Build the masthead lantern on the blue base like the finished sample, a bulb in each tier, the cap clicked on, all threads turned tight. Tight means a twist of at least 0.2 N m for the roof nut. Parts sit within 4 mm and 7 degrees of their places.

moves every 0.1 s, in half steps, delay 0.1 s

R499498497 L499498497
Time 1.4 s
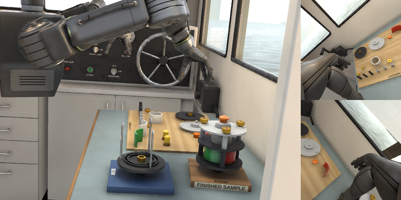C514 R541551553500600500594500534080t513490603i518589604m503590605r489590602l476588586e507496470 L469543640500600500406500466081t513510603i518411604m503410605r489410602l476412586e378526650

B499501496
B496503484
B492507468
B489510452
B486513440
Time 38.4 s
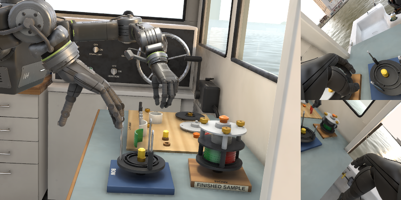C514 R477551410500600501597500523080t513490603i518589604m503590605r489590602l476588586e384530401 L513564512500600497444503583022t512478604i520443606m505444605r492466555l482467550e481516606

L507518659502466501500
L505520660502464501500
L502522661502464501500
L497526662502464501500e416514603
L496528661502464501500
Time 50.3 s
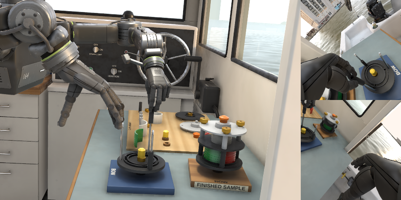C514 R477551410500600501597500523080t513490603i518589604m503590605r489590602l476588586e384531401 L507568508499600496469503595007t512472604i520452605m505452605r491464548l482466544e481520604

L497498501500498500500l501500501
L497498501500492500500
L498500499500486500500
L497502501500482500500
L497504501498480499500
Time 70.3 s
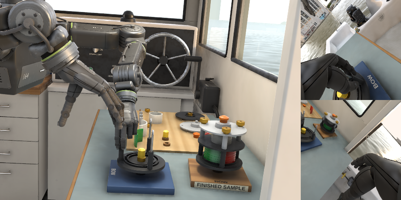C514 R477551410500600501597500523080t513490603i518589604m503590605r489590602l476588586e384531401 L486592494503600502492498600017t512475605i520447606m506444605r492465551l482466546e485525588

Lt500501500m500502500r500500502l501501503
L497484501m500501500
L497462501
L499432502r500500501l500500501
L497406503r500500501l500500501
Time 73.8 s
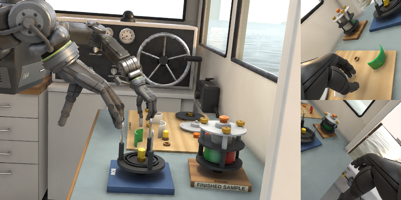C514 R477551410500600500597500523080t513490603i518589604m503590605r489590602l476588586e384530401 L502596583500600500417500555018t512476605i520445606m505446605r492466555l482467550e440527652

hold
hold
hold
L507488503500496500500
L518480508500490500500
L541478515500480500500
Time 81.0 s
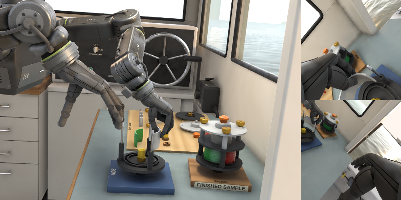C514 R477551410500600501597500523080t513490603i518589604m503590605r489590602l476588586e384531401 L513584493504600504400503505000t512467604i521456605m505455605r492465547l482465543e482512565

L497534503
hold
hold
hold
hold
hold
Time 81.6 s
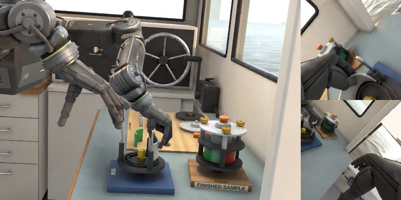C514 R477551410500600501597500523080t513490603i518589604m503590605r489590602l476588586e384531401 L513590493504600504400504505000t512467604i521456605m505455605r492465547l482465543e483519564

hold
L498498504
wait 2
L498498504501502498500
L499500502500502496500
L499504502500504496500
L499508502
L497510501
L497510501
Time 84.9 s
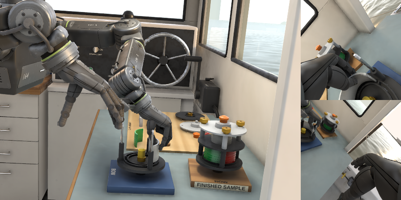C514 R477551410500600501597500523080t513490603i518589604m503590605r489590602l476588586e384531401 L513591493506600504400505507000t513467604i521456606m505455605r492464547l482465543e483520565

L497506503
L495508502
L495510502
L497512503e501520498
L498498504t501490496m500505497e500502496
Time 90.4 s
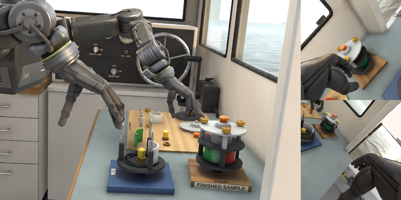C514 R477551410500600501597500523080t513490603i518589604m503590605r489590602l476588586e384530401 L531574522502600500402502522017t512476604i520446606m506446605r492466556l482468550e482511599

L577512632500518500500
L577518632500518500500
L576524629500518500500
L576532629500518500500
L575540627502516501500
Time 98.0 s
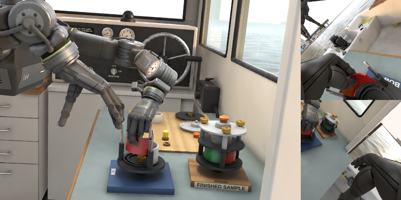C514 R477551410500600501597500523080t513490603i518589604m503590605r489590602l476588586e384531401 L496588484493600494542509590000t512467604i520457606m506455605r491465547l482465543e484538575

hold
hold
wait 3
L497500501
L497504501
L497508501
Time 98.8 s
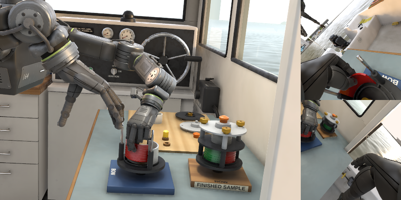C514 R477551410500600501597500523080t513490603i518589604m503590605r489590602l476588586e384531401 L496590484493600494542509590000t512467604i520457606m506455605r491465547l482465543e483538575

L498510504
L500510506
L500510506t503490496m499506497r500499499
L500510504
L498512504
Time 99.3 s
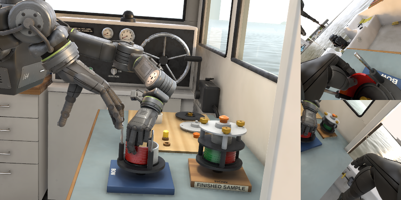C514 R477551410500600501597500523080t513490603i518589604m503590605r489590602l476588586e384531401 L496592484493600494542509590000t512467604i520457606m505455605r491465547l482465543e483540575

L498510504
hold
hold
hold
Lt502490497i499505498m500504498
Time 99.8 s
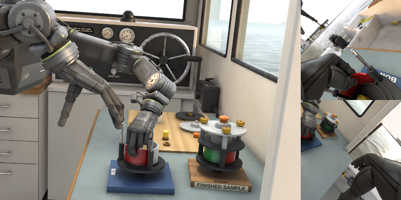C514 R477551410500600501597500523080t513490603i518589604m503590605r489590602l476588586e384531401 L496594485493600494542509590000t513467604i520457606m505456605r491464547l482465543e483541575

Lt501496499i500502499m500502499
Lt500501500i500499500m500499500
hold
Lt500502500i500498500m500498500
Lt500502500i500498500m500498500
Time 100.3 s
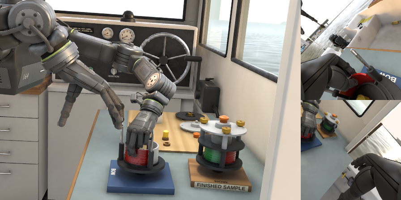C514 R477551410500600501597500523080t513490603i518589604m503590605r489590602l476588586e384531401 L496594485493600494542509590002t513469604i520455606m505454605r491464547l482465543e483541575

Lt500504500i499496500m500496500
Lt500505500i499492500m500494500r500500503l500500502
Lt500503500r500501503l500501503
Li500496500r500502506l501502505
Lr500501503
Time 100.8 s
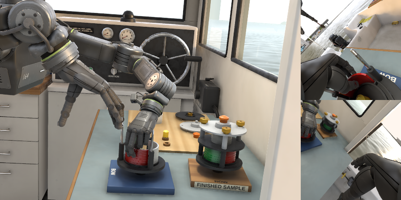C514 R477551410500600501597500523080t513490603i518589604m503590605r489590602l476588586e384531401 L496594485493600494542509590013t512474604i519449606m505449605r491465549l482466544e483541575

L497480501l500500503
L499454502r500500502l500500501
L504420506500490500500l500500502
L512394514500476500500t500501500i500499500m500499500e512432529
L528388527500462500500t500502500i500498500m500498500r500500502e510418548
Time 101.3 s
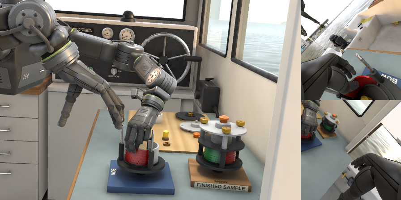C514 R477551410500600501597500523080t513490603i518589604m503590605r489590602l476588586e384531401 L496589485493600494541509591014t512474604i519447606m505447605r492466553l482467549e483538576

L544394540500452500500e508422553
L558414553503448499500e501434559
L569432563503446499500e497446564
L572452571503446499500e493450562
Re504500500 L571468575503446499500
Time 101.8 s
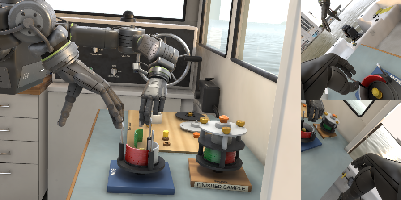C514 R477551410500600501597500523080t513490603i518589604m503590605r489590602l476588586e384531401 L505571491496600493514507599018t512476604i519446606m505446605r492466555l482467550e485525586

L566482580503446499500
L560490584503446499500
L552502587503446499500
L545508590502448501500
L533516592502448501500
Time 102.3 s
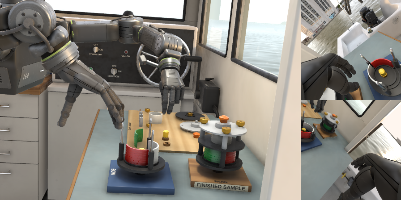C514 R477551410500600501597500523080t513490603i518589604m503590605r489590602l476588586e384531401 L517567506499600494479506598018t512476604i519446606m505445605r492466555l482467550e483517598

L524522592502448501500
L511528593503446499500
L500532593503446499500
L486534592504446502500
L476536588504446502500
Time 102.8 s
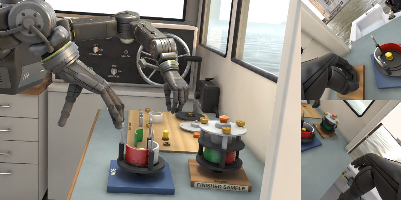C514 R477551410500600501597500523080t513490603i518589604m503590605r489590602l476588586e384531401 L522572523501600495447504585018t512476604i519446606m505445605r492466555l482467550e478513611

L466540586504446502500
L459542583502446501500
L449544581502446501500
L443544580502446501500
L433546576501446503500e470528546
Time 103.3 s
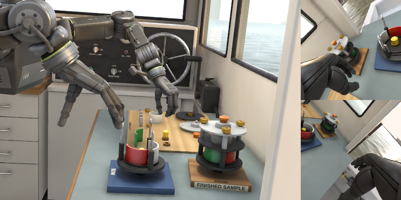C514 R477551410500600501597500523080t513490603i518589604m503590605r489590602l476588586e384531401 L517579539501600498421502561018t512476604i519446606m505445605r492466555l482467550e472514623

L428548574501446503500
L421552571503446503500
L416554571503448503500
L420554562503452503500
L430552553502460501500
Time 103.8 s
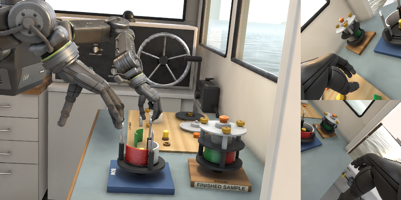C514 R477551410500600501597500523080t513490603i518589604m503590605r489590602l476588586e385531401 L502590554500600499404500528018t512476604i519446606m505445605r492466555l482467550e465522633

L450540536502472501500
L470526520
hold
hold
hold
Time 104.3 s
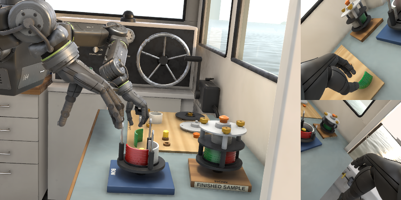C514 R477551410500600501597500523080t513490603i518589604m503590605r489590602l476588586e385531401 L494596560500600500401500513018t512476604i519446606m505445605r492466555l482467550e464526634

hold
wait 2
L498516504
L500532504
L500542504e506520492
L498544504t500497500i500504500m500503500e506520490
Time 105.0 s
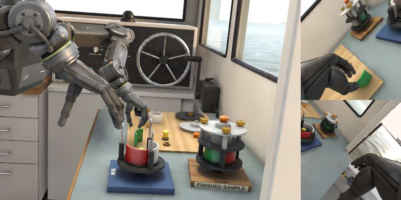C514 R477551410500600501597500523080t513490603i518589604m503590605r489590602l476588586e385531401 L494598560500600500401500513018t512476604i519446606m505445605r492466555l482467550e464527634

L499540502t500494500i500506500m500505500e508514492
L497536501i500506500
L497524501t500495500i500507499m500505500
Lt500495500i500507500m500505500
Lt500495500i500506500m500505500
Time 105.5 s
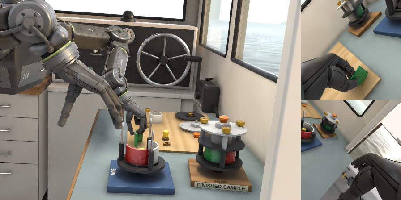C514 R477551410500600501597500523080t513490603i518589604m503590605r489590602l476588586e384531401 L494605560500600500401500513006t512470605i520452606m505450605r492466555l482467550e465530632

Lt500497500i500503500m500505500
Lt500497499i500504498m500501499
Lt501492497i499505498m500502498r500500499l500500499
Lt502487495i499505498m499503498r500500497l501500498
Lt502486495i499503499m499505498
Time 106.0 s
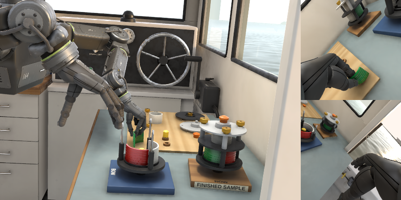C514 R477551410500600501597500523080t513490603i518589604m503590605r489590602l476588586e384531401 L494606560500600500401500513001t512470605i520458605m506454605r492466555l482467550e466531632

L499498502l501499498
L498482499t503488496r500500498l501500498
L499462491500502500500r500500498
L499436471500508500500r500500498l500500498
L498418447500514500500
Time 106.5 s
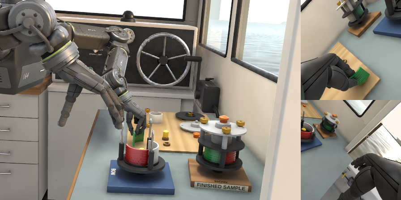C514 R477551410500600500597500523080t513490603i518589604m503590605r489590602l476588586e384531401 L494604559500600500401500513000t512469605i520458606m505454605r492466551l483467547e466530632

L499404426500522500500i499504498r500500498l500500498e534446456
L497398410499526502500e540436445
L498394402501530503500
L498396397501532503500r500499498l500499499
L496396394502534501500
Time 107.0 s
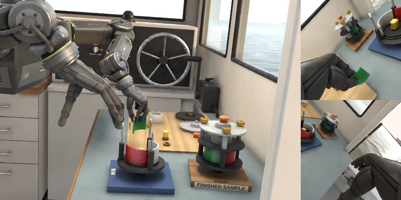C514 R477551410500600500597500523080t513490603i518589604m503590605r489590602l476588586e384531401 L495587546499600500403499525000t512469605i520458605m505454605r492466549l482467545e471520625

L497398393500534500500
L496402390500534500500e528438418
L496406386499534502500e525440415
L496414381499532502500i499503499r500499499l500499499e522446405
L496424379499530502500e519456402
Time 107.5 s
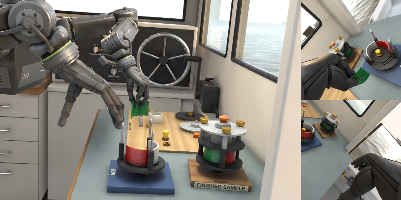C514 R477551410500600500597500523080t513490603i518589604m503590605r489590602l476588586e384531401 L495569526499600502411498546000t512469605i520458605m505454605r492465548l482466544e477509611

L498448386499528502500
L497476399500524500500
L497508425498518499500
L496532453498514499500
L497532477
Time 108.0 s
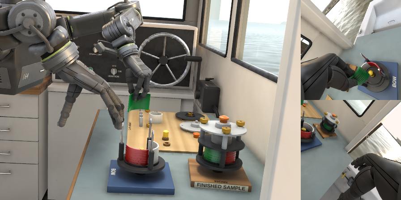C514 R477551410500600501597500523080t513490603i518589604m503590605r489590602l476588586e384531401 L494561504498600503421496561000t512469605i520458606m505454605r492464547l482465543e481505592

hold
hold
hold
hold
L499500502
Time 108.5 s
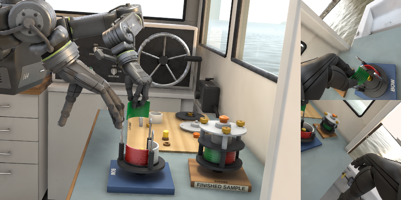C514 R477551410500600500597500523080t513490603i518589604m503590605r489590602l476588586e384531401 L494564501498600502423497563000t512469605i520458606m505454605r492464547l482465543e482506591

hold
L498504504498496499500
L496510505496490498500
L495516507495486496500
L493524506493484495500
L495544507e506524492
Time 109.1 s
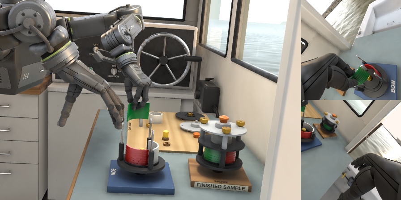C514 R477551410500600501597500523080t513490603i518589604m503590605r489590602l476588586e384531401 L494566502499600501420499560000t512469605i520458606m505454605r492464547l482465543e482507591

L496566505496492498500e508534490
L496588505e510548487
L497602503e510560482
L497600503
L497590503
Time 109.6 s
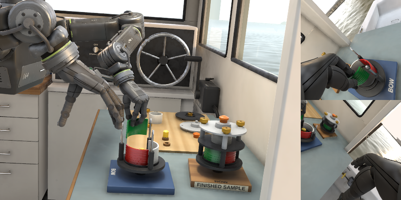C514 R477551410500600501597500523080t513490603i518589604m503590605r489590602l476588586e384531401 L494582502500600499417500556000t512469605i520458606m505454605r492464547l482465543e484516589

L497560503
L497534503
hold
hold
L499500502
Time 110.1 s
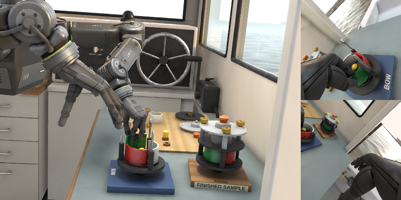C514 R477551410500600501597500523080t513490603i518589604m503590605r489590602l476588586e384531401 L494590502500600499417501556000t512469605i520458606m505454605r492464547l482465543e485522588

Lt504487496m500505497
hold
L499500502499500497500
L497502501
L497506503
L497510501
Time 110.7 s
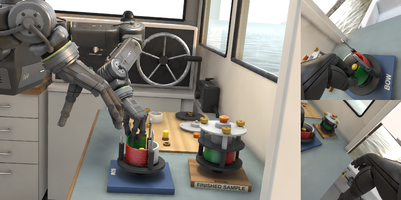C514 R477551410500600501597500523080t513490603i518589604m503590605r489590602l476588586e385531401 L494590502501600498417501556000t513468605i520457606m505455605r492464547l482465543e485522588

L499512502
L500510500
L500510500
L500512500
L499512502
